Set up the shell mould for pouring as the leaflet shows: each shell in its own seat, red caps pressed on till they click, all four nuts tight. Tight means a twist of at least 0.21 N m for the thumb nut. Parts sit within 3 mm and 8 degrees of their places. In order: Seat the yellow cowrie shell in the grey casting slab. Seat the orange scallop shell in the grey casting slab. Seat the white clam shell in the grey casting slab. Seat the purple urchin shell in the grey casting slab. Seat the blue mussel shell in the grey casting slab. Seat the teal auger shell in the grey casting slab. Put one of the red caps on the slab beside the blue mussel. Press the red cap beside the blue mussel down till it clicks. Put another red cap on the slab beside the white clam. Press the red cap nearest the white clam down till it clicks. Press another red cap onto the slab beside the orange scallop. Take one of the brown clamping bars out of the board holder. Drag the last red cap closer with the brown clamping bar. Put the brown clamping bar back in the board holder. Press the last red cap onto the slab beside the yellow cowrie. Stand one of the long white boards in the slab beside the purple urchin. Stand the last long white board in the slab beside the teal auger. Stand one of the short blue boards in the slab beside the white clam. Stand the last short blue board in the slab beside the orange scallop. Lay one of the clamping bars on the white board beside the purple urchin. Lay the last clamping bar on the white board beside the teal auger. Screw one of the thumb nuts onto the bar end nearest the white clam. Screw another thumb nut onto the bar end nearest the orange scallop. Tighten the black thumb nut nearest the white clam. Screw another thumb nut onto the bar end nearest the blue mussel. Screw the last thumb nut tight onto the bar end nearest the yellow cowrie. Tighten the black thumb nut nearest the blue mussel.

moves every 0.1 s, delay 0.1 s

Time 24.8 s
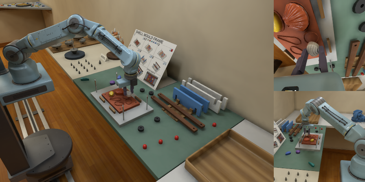C533 R490652469500600500589500546030e422569504

R501500481500516500500
R501500491499508500500
hold
R500500501500500500500
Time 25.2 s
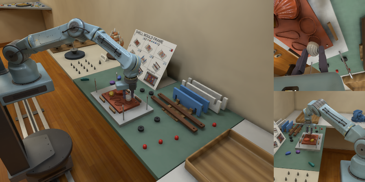C533 R491652461500600499597500526030e423573499

hold
R500501500
R500505501500501500500
R501508501500502500500
R501510501
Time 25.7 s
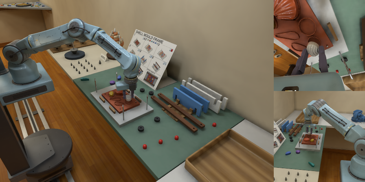C533 R491653461500600500597500525030e424574499

R500510500
R500508500
R500506500
hold
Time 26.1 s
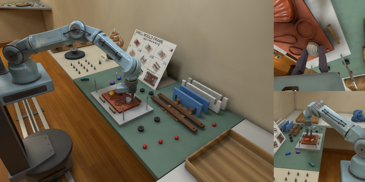C533 R491656462500600500597500524030e424576499

hold
R500501500500500500510
R500501500500500500505
hold
